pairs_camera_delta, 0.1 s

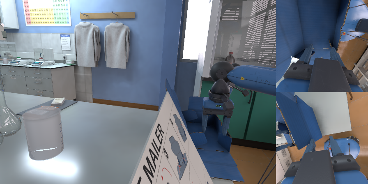R 389 94 808, -43 90 -4, 30 18 94, 50. L 293 145 623, 1 96 30, 95 8 -29, 61. Base. Camera 1167, 3 -96 -26

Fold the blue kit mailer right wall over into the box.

R: position x=-11 y=+19 z=-13 rotation rx=+1.5 ry=-0.9 rz=-2.3 grip=+5 | L: position x=+0 y=+11 z=+8 rotation rx=+1.6 ry=-0.9 rz=+0.6 grip=-1 | base forward=+0 left=+0 turn_left=+0.0
